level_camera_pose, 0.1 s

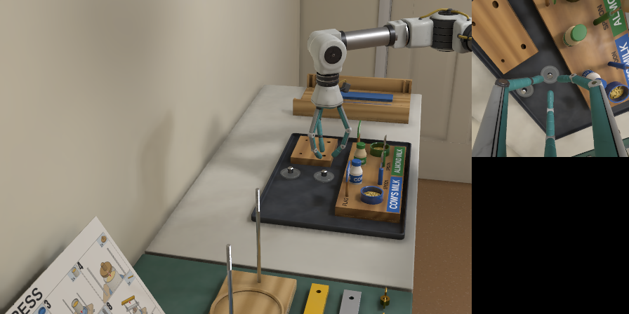R 226 747 1552, 0 100 0, 23 0 -97, 33, tips 0 -23 199, 20 12 200, -20 11 199. Base. Camera 836, -1 44 90, 100 3 0
R556687638500600500523500403033t500500500i500500500m500500500 B500500500

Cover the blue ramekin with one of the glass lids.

R556693638499600500524501403033
